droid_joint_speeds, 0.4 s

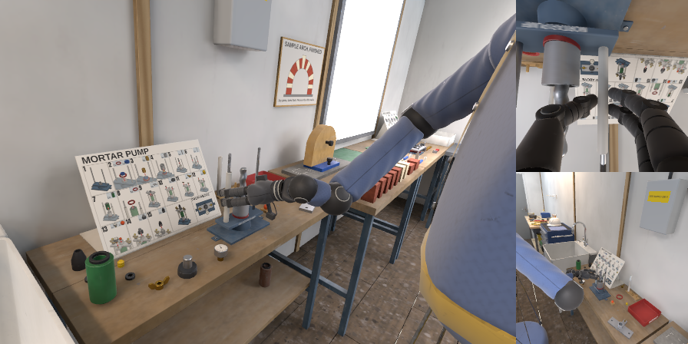R joints 50 53 -105 119 54 -50 -39, 744 -211 148, 92 10 -37, -9 99 5, 15, tips 0 -18 177, 15 19 179, -15 19 178. Torso joints 808. Base. Camera 149 402 528, 59 -74 -33, -76 -65 9

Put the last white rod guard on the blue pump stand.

[0.00, 0.00, 0.00, 0.00, 0.00, 0.00, 0.00, 0.79, 0.000, -0.020, 0.000, 0.000, 0.016, 0.000, 0.000, 0.016, 0.000, 0.000, 0.000, 0.000, 0.000]
